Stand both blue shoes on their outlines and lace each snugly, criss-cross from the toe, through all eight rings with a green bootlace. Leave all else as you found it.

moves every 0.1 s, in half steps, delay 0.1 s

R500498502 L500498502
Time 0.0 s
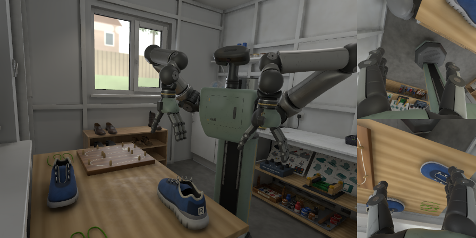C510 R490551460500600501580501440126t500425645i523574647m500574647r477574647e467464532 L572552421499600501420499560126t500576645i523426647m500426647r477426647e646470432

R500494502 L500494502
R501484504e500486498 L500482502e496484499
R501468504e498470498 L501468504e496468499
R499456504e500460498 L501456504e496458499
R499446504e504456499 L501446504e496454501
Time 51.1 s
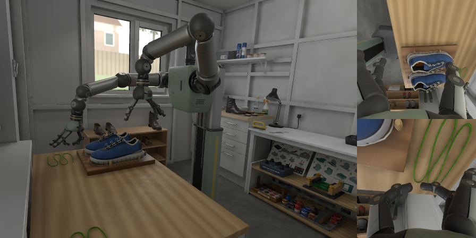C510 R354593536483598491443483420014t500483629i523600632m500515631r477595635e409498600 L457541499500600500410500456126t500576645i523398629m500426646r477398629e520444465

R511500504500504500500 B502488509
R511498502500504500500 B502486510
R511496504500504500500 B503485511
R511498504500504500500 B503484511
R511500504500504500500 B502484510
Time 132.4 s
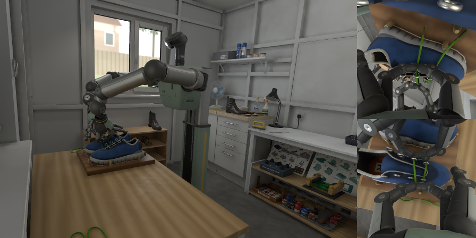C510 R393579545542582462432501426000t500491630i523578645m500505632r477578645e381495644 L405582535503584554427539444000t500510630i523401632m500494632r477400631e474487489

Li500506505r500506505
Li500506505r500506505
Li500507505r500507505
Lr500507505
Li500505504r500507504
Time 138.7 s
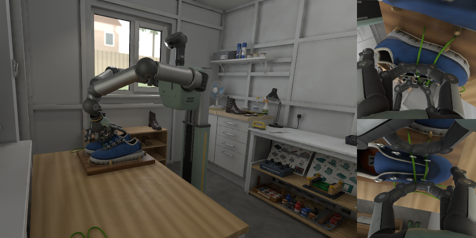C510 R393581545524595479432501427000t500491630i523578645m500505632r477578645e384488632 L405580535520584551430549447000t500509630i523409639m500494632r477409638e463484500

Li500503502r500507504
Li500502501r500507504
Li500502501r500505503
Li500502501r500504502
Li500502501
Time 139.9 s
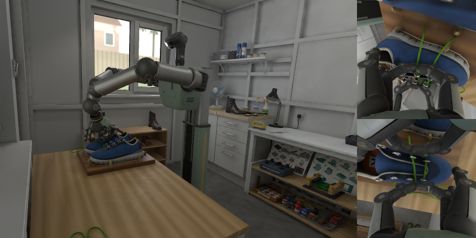C510 R393580545531591472432501427000t500489628i523589639m500507630r477590639e383489636 L406580535519584550431548446000t500509630i523419644m500494632r477421645e463483499

R496490503480500479500t500491500i500517488m500511500r500513491 L504464501490482510500r500501500
R498488500483500483500t500494500m500508501r500509492 L506446501482470513500
R500492500488500490500t500497500m500503500 L508432499477464518500
L506424499477460520500
L506426499477460520500
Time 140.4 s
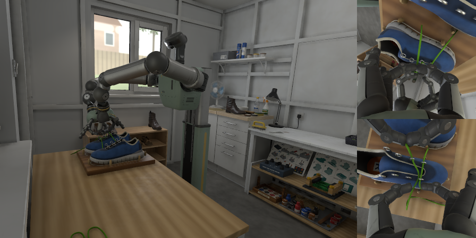C510 R392578545540583463432500427016t500483628i523602629m500516630r477601630e381494643 L406566535495592538444529422000t500509630i523419644m500494632r477422645e480476487

L508432497479464518500
L514448485484474511500
L526466465491484506500e542476484
L541480444496494501500
L554488429495500497500
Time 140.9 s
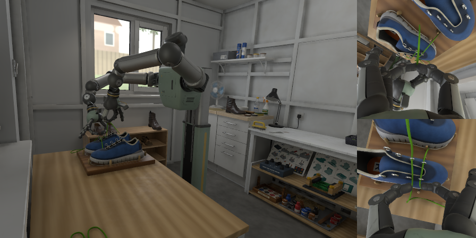C510 R392578545540583462432500427016t500482629i523602629m500516630r477602629e381494643 L411554527480595523460513409000t500509630i523419644m500494632r477422645e493469481

L566490425489504494500
L573492432482508489500
L578494435475510484500e527472501
L582496438472510481500e518468507
L582498438470510479500e514470508
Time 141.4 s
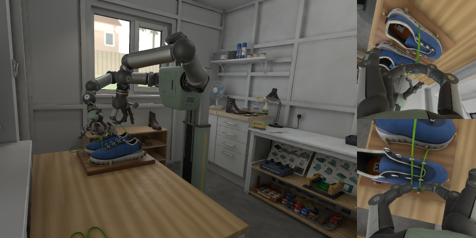C510 R392578545540583463432500427016t500482629i523602629m500516630r477602629e381494643 L431553507491599507455502411000t500509630i523419644m500494632r477422645e506463478

L580498437470510479500e511460514
L580498437470510481500e511456518
L577498441472510483500e510454521
L565498454477508484500e505466515
L543496470484504489500e499484508
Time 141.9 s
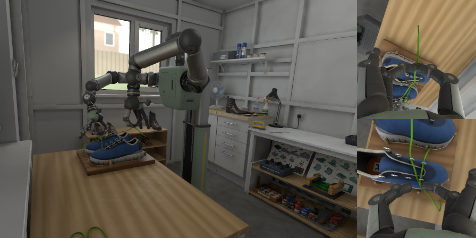C510 R392578545540583463432500427016t500482629i523602629m500516630r477602629e381494643 L452553491507598482446488417000t500509630i523419644m500494632r477422645e511453482

L525498483491502494500
hold
hold
hold
hold
hold
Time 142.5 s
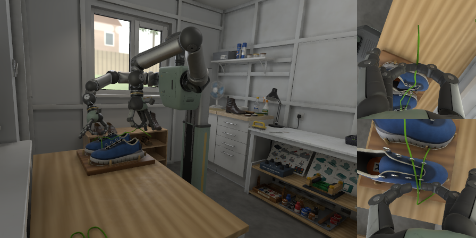C510 R392578545540584463432500427016t500482629i523602629m500516630r477602629e381494643 L455553488510597478445487418000t500509630i523419644m500494632r477422645e511452482

hold
L500498502
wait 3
R501494504498494502500 L495498507500492502500
R499490504499482508500 L486498513503482504500
R497482507499466516500e508458466 L473498521505464507500
R496474509498450525500 L463496529510446510500
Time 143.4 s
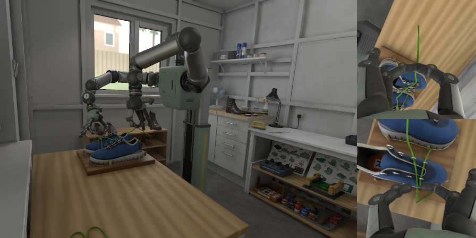C510 R392576545540586467443495418016t500482629i523602629m500516630r477602629e382490640 L451552491510598481458487410000t500509630i523419644m500494632r477422645e508453483

R492468514498434533500 L450496539513430514500
R493464518497424539500 L441496545515416518500e468516502
R493462518497420541500 L439498548515410516500
R495464519497418539500 L441498547515408514500
R499470518492418534500e530432476 L447502546512408510500
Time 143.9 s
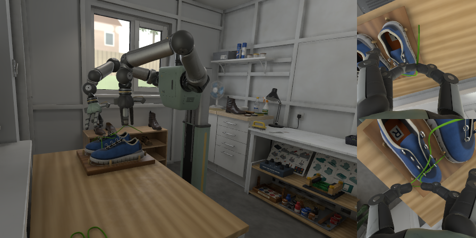C510 R389568550524596487512484402016t500482629i523602629m500516630r477602629e388470630 L436552502504600500533499406000t500509630i523419644m500494632r477422645e501458482

R503474518487414529500 L447504544513406506500
R507480519485414521500 L453506541512408500500
R511486518482412513500 L456508540512406498500e466526504
R515492516479412506500e494492525 L458512540513406494500e468526504
R519498515477412498500e489506526 L462512537513408492500e470532501
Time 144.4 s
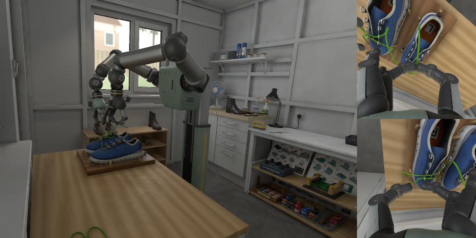C510 R392563554518597486585477453016t500482629i523602629m500516630r477602629e391459633 L422555514499599515596505473000t500509630i523419644m500494632r477422645e493465483

R521502515477410494500e489514518 L464516537513410492500e472536501
R523504512478412492500e489520508 L466522537511416494500e476536500
R524506510478418490500 L470528538508432497500
R524508508480422489500e495520485 L474532537504446499500
R520512509482428491500e499520474 L481530532502462500500
